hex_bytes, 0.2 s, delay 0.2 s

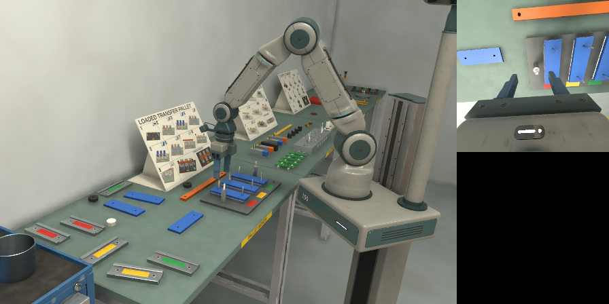R 13 558 1376, -1 100 1, 45 -1 89, 65. Base. Camera 691, 2 33 94, 100 -7 0

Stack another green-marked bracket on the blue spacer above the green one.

7B859F86A7F27F77F068E800800800
